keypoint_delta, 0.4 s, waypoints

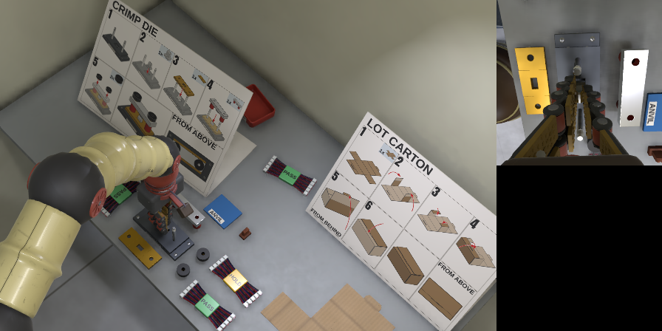R -95 1656 839, 0 100 0, 71 0 71, 7. Base. Camera 2489, 5 86 51, 100 -6 0

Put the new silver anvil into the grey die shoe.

R500509500505501505496501495
